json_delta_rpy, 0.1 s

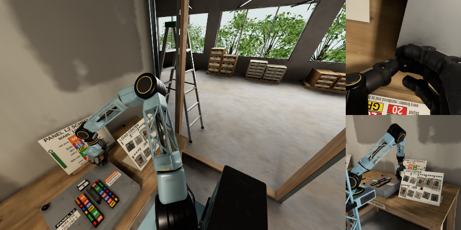R 672 -28 114, 0 0 -100, -21 98 0, 19, tips 0 -19 174, 30 10 174, 0 23 179, -30 10 174. Base. Camera -12 128 836, 44 -70 -56, -84 -54 0

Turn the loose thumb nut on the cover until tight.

{"arm": {"rotation": {"roll": 0.0, "pitch": 0.0, "yaw": -10.1}, "grip": 0.02}}
